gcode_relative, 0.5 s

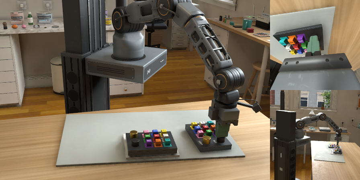R 549 -311 862, 0 0 -100, 56 -83 0, 0. Base. Camera 664 -1268 1392, -38 84 -38, 91 41 1

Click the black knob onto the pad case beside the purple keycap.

G91 G1 X-24.7 Y16.0 Z80.8 A0.1 B-0.1 C0.0 S40.0
